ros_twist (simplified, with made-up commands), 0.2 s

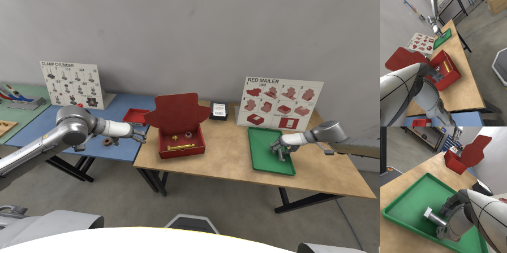R 542 -443 19, 0 0 -100, 15 99 0, 33, tips 15 27 134, 25 76 135, 7 76 135, -11 43 72. L 437 319 152, 16 6 -98, -34 94 0, 104, tips 9 10 133, 25 -111 135, 7 -113 135, -11 -43 71. Base. Head 6 50. Camera 130 8 671, 64 7 -77, 11 -99 0

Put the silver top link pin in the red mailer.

right_twist: {linear: {x: 0.002, y: 0.000, z: -0.001}, angular: {x: 0.00, y: 0.00, z: 0.00}}
right_gripper: {position: 0.030}
right_thumb: {thumb_x: 0.004, thumb_y: 0.027, thumb_z: -0.003}
right_index: {index_x: 0.000, index_y: -0.011, index_z: -0.001}
right_middle: {middle_x: 0.000, middle_y: -0.008, middle_z: -0.001}
right_ring: {ring_x: 0.002, ring_y: 0.000, ring_z: -0.005}
left_twist: {linear: {x: 0.000, y: 0.000, z: 0.000}, angular: {x: 0.00, y: 0.00, z: 0.00}}
left_gripper: {position: 0.104}
left_thumb: {thumb_x: 0.000, thumb_y: 0.000, thumb_z: 0.000}
left_index: {index_x: 0.000, index_y: 0.000, index_z: 0.000}
left_middle: {middle_x: 0.000, middle_y: 0.000, middle_z: 0.000}
left_ring: {ring_x: 0.000, ring_y: 0.000, ring_z: 0.000}
cmd_vel: {linear: {x: 0.000, y: 0.000}, angular: {z: 0.00}}
head: {pan: 0.00, tilt: 0.00}
